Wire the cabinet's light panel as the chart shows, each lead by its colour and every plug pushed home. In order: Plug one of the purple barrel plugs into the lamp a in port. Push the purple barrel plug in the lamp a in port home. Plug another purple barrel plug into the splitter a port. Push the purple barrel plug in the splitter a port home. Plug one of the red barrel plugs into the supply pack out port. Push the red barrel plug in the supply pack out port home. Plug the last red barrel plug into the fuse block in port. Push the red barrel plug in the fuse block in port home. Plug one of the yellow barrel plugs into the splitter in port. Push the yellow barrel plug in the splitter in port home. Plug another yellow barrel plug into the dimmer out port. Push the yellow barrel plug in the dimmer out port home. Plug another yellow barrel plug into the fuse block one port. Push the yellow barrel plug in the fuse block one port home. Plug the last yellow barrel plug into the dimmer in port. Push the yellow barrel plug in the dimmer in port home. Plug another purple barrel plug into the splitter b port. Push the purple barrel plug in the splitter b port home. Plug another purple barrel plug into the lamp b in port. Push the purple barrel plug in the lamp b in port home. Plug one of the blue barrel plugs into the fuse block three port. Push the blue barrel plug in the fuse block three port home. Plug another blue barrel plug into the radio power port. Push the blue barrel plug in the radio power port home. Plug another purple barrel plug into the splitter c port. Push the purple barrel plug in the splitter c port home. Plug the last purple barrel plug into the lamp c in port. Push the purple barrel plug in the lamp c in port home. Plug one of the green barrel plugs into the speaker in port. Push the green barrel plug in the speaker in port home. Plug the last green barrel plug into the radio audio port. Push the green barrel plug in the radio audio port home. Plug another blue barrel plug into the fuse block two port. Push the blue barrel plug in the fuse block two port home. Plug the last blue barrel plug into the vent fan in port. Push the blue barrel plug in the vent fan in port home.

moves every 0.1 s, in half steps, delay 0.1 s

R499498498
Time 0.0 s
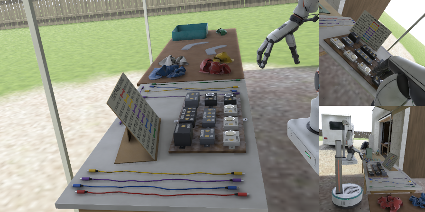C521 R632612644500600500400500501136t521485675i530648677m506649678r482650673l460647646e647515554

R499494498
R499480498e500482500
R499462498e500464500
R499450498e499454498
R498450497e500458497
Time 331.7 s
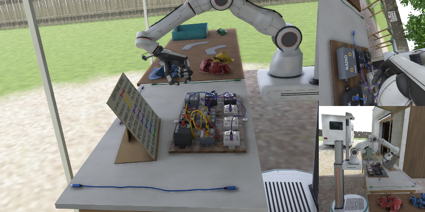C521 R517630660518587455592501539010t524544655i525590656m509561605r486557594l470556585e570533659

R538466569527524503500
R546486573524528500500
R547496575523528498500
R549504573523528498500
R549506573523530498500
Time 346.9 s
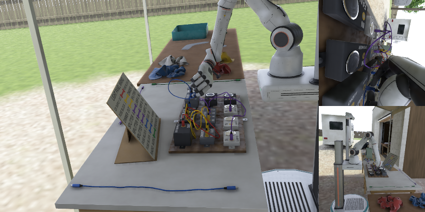C521 R526652674419554479525500403003t525549654i526585656m508562604r486559588l470555582e598518691

Rt500501500r500500503
R497498500i500499500
R494498499t500504500i501497500r500499502l501500500
Rt500505500i501494500
hold
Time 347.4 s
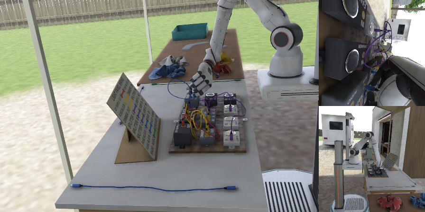C521 R525651674419554479525500403004t525548655i525586657m509562605r486558593l469555585e597518691

Rt499503500i500494500
Rt500501499i500496498
Rt501509495i502490494m500500496r500500497l500501497
Rt502516491i503483490m500499495r500500496l501500496
Rt502518491i503482490r500500496l501501496
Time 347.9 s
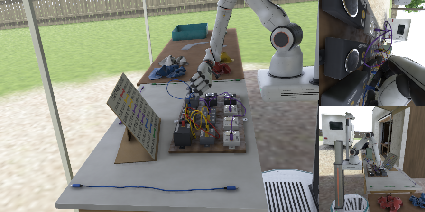C521 R525652674419554479525500403000t524551655i526581657m509561605r486557593l470555584e597519691

Rm500500495r500500496l501501496
Rm500500495r500500496l501501496
Rr500501496
Rm500500496r500501496l500501497
Rm500500496r500501496l500501497
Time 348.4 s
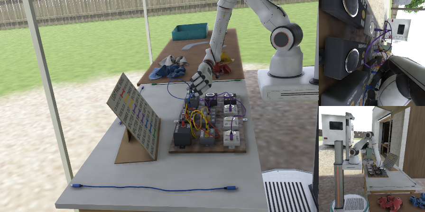C521 R525652674419554479525500403000t525553654i526579656m509561596r486558586l470557577e597519691

hold
R501500502m500501496r500501497l500501497
R502502503
R501504504m500502498r499502498l500501498
R500506503m500502498r499502498l500501499
